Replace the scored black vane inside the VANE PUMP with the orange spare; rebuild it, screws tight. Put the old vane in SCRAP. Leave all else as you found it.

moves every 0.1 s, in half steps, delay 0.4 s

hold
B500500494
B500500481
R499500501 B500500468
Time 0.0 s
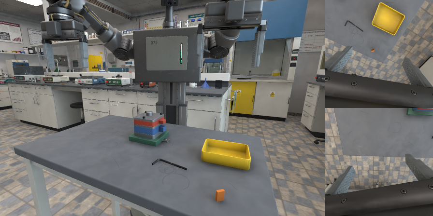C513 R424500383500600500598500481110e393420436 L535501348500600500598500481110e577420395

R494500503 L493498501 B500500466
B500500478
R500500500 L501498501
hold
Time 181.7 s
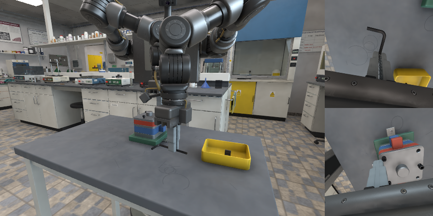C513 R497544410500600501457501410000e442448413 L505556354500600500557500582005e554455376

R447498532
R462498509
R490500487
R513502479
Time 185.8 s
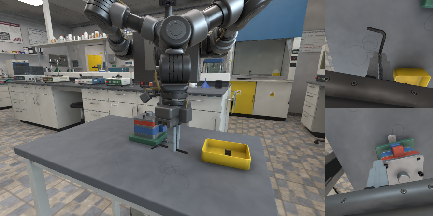C513 R500544409501600500456500410000e444448412 L505556354500600500557500582005e554455376

R510500482
R523500483
R521500482
Re514492503
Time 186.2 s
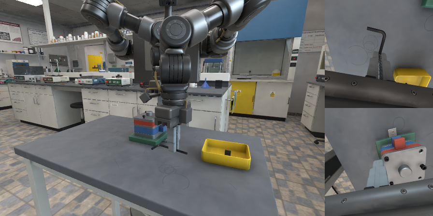C513 R496544411500600500457500410000e441448412 L505556354500600500557500582005e554455376

hold
hold
L499478499
L501456499
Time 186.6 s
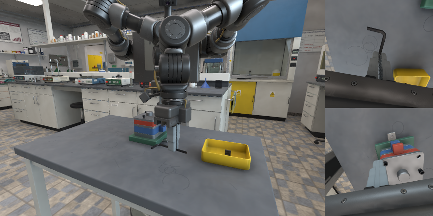C513 R499544409500600500457500410000e444449412 L505556355500600500557500582005e554455376

L503428500501496499500
L504418504506492497500
L508432511511484494500
L512458519516478490500
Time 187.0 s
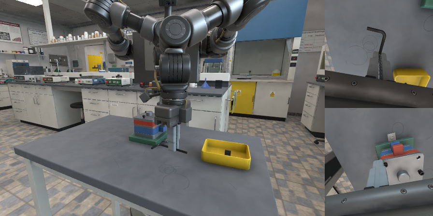C513 R499544409500600501456501410000e444448413 L505555354500600500557500582005e554455376

L515480521519472490500
L517490523521468490500
L517496523523468492500
L515494524523468492500
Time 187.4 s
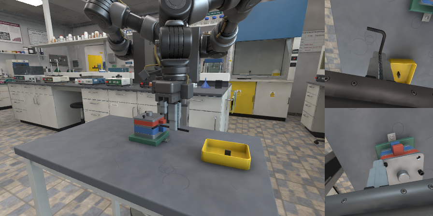C513 R499544409500600501456501410000e444448413 L506540356502600503552496585005e556445379

L515494524523468492500
R501498496 L515492524524468493500e509506497
R501492501 L515494524524468496500e514502497
R498484507 L514492523524468499500e523500497
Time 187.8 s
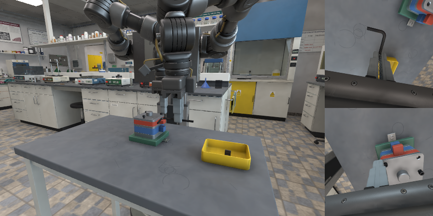C513 R499544409500600501456501410000e444448413 L509537360506598516535483592005e555445379

R493472501 L512492524523468500500e533512493
R486468488 L512490527524468502500e540518492
R469476460 L512490527524468502500e547516494
R456490437 L510490524523468503500e554516495
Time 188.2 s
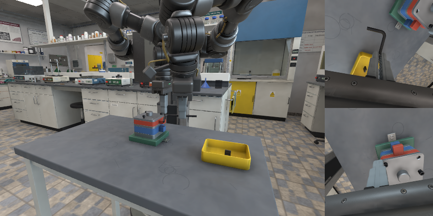C513 R499544409500600501456501410000e444447413 L512535365505594534512466593005e557447378

R443498421 L510490521524468505500e562522495
R442502423 L508490523524468507500e569530497
R451510436 L511490523524466507500
R467518454 L511488523523468509500
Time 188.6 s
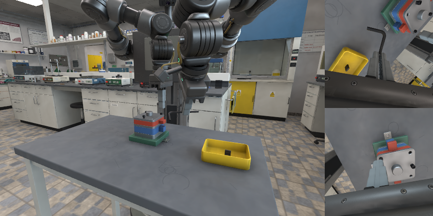C513 R496538406500600500457500410000e441443414 L515533371493586551489449585005e564449377

R485526476 L510488521521468510500
R493528493 L510488521521468513500
R496518510 L508490520521468513500
R491506523 L508488520520468514500
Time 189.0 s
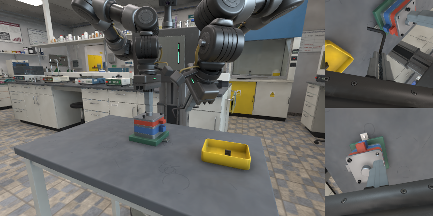C513 R485539391501600500456500410000e433444414 L517531376477576561472435571005e578455376

R487500521 L508488520518468516500
R481500518 L508488520518468516500
R466500528 L508486520517466517500
R461500532 L505484520515466519500
